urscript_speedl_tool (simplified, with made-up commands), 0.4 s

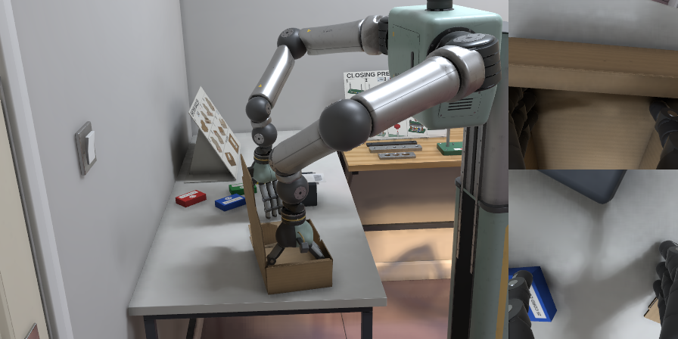R -18 761 1779, -8 99 14, 51 17 -84, 126, tips 0 -75 145, 23 74 146, 0 74 146, -23 74 147. L 62 780 1356, 0 100 3, -99 1 -15, 121, tips 0 70 145, 23 -69 147, 0 -69 147, -23 -69 147. Base. Camera 1598, -2 34 94, 100 6 0

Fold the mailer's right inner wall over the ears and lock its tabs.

right: speedl(in_tool([-0.008, 0.022, 0.020, 0.00, 0.00, 0.00]), a=5)
right: rq_move(0)
right: set_thumb([0.000, 0.000, 0.000])
right: set_index([0.000, 0.000, 0.000])
right: set_middle([0.000, 0.000, 0.000])
right: set_ring([0.000, 0.000, 0.000])
left: speedl(in_tool([0.000, 0.000, 0.000, 0.00, 0.00, 0.00]), a=5)
left: rq_move(1)
left: set_thumb([0.000, 0.000, 0.000])
left: set_index([0.000, 0.000, 0.000])
left: set_middle([0.000, 0.000, 0.000])
left: set_ring([0.000, 0.000, 0.000])
set_base([0.000, 0.000, 0.000])
